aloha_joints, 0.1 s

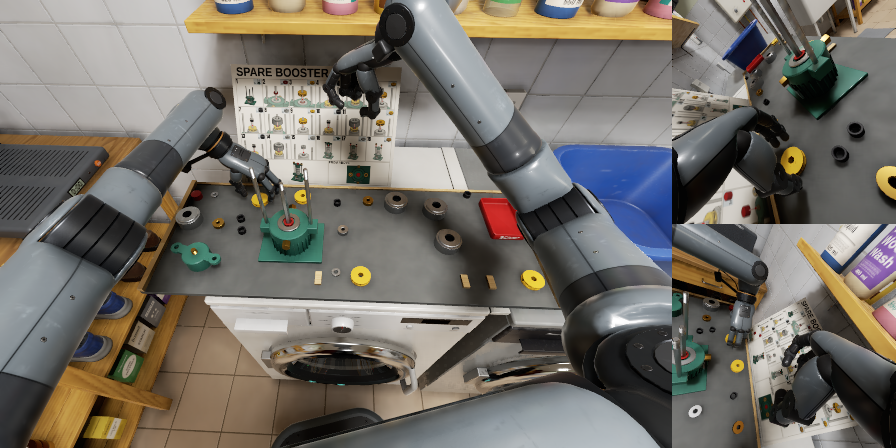R joints 49 42 -18 106 61 -92 11, 621 -155 276, -1 0 -100, 81 58 -1, 20, tips 17 21 108, 26 71 109, 6 44 74, -13 40 66. L joints 70 17 -41 32 90 -84 -90, 676 73 45, 6 -1 -100, 30 95 1, 55, tips 17 -11 124, 27 -82 125, 6 -82 124, -13 -40 67. Torso joints 677. Base. Head -12 52. Camera 124 -16 575, 61 -13 -78, -21 -98 0
[1.217, 0.299, -0.711, 0.565, 1.579, -1.470, -1.572, 0.57, 0.017, -0.011, 0.124, 0.027, -0.082, 0.125, 0.006, -0.082, 0.124, -0.013, -0.040, 0.067, 0.847, 0.738, -0.316, 1.848, 1.057, -1.607, 0.185, 0.21, 0.017, 0.021, 0.108, 0.026, 0.071, 0.109, 0.006, 0.044, 0.074, -0.013, 0.040, 0.066, 0.677, 0.000, 0.000, 0.000, -0.210, 0.900]

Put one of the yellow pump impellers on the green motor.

[1.205, 0.344, -0.705, 0.667, 1.586, -1.494, -1.507, 0.57, 0.017, -0.011, 0.124, 0.027, -0.082, 0.125, 0.006, -0.083, 0.124, -0.013, -0.040, 0.067, 0.892, 0.742, -0.304, 1.832, 1.081, -1.639, 0.192, 0.21, 0.017, 0.021, 0.108, 0.026, 0.071, 0.109, 0.006, 0.044, 0.074, -0.013, 0.040, 0.066, 0.657, 0.000, 0.000, 0.000, -0.211, 0.900]
